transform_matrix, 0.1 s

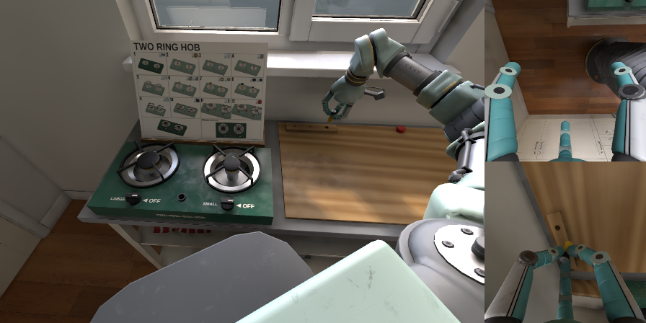R 504 -580 127, 25 -13 -96, -23 95 -18, 9, tips 0 -11 146, 10 6 147, -12 7 146. L 418 368 287, 0 0 -100, 0 -100 0, 142, tips 0 82 147, 71 -41 147, -71 -41 147. Base. Head -25 49. Camera 95 -35 561, 59 -28 -75, -43 -90 0
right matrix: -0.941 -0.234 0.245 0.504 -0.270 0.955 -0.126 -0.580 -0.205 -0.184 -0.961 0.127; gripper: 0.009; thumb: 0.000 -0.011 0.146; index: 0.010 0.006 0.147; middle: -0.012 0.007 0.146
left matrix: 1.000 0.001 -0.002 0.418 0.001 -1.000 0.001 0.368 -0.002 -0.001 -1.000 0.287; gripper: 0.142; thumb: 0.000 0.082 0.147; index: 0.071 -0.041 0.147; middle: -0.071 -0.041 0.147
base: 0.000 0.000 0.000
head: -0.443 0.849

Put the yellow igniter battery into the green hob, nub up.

right matrix: -0.930 -0.284 0.235 0.496 -0.317 0.941 -0.116 -0.508 -0.188 -0.182 -0.965 0.150; gripper: 0.000; thumb: 0.000 0.000 0.140; index: -0.005 -0.003 0.137; middle: 0.003 -0.002 0.137
left matrix: 1.000 0.001 -0.002 0.419 0.001 -1.000 0.000 0.369 -0.002 0.000 -1.000 0.287
